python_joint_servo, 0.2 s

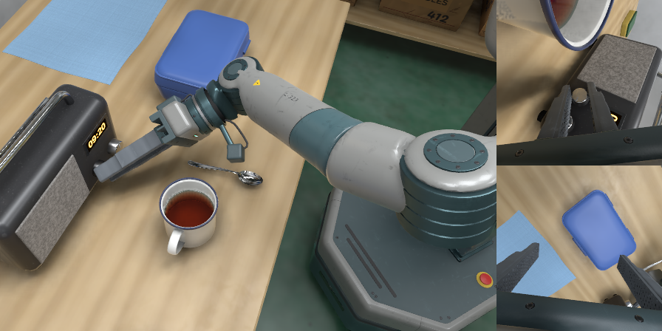R joints 117 66 -105 104 -77 98 -143, 541 -447 1037, 0 0 -100, 0 100 0, 128. L joints 82 -11 -110 71 21 -72 39, 784 -199 856, 89 -6 -44, 43 38 82, 27. Torso joints 645. Camera 808 228 1483, -31 -46 -83, -88 46 7
right.servo_j([2.050, 1.158, -1.824, 1.813, -1.344, 1.707, -2.496])
right.gripper.move(0.128)
left.servo_j([1.433, -0.189, -1.927, 1.234, 0.359, -1.253, 0.673])
left.gripper.move(0.027)
torso.move(0.645)

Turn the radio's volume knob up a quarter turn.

left.servo_j([1.430, -0.189, -1.929, 1.238, 0.349, -1.257, 0.682])
left.gripper.move(0.042)
